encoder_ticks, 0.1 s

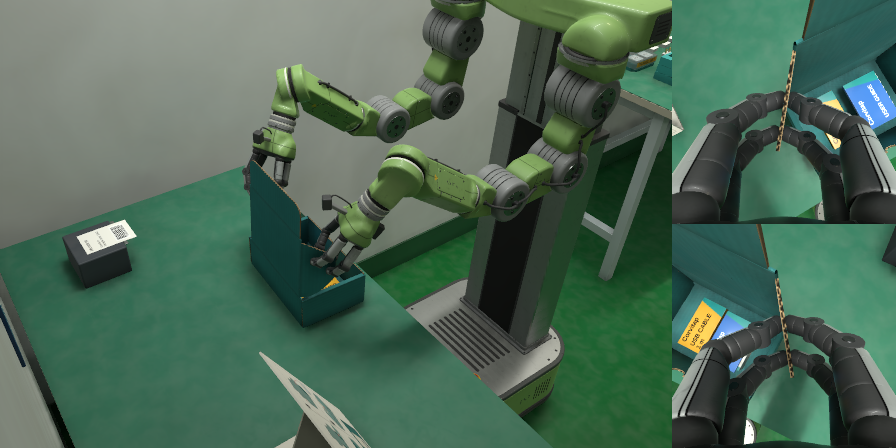R joints 1 8 63 57 55 -119 108, 669 -144 978, 52 24 -82, 45 -89 2, 0, tips 18 -6 145, 18 6 145, -18 11 145, -18 -2 144. L joints -1 10 65 52 53 -115 104, 677 123 977, 51 -27 -82, -50 -86 -3, 0, tips 18 8 145, 18 -4 146, -18 -9 145, -18 3 145. Torso joints 623. Base. Camera 1207 929 1830, -45 -65 -62, -83 56 1
2058,2143,2766,2699,2668,699,3277,0,18,-6,145,18,6,145,-18,11,145,-18,-2,144,2039,2157,2787,2635,2656,741,3227,0,18,8,145,18,-4,146,-18,-9,145,-18,3,145,623,0,0,2048

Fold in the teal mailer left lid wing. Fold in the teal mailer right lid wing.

1974,2061,2790,2772,2485,768,3459,0,18,18,129,18,-30,120,-18,-24,123,-18,29,122,1959,2067,2820,2708,2481,806,3413,0,18,-16,130,18,33,118,-18,27,121,-18,-30,120,623,0,0,2048
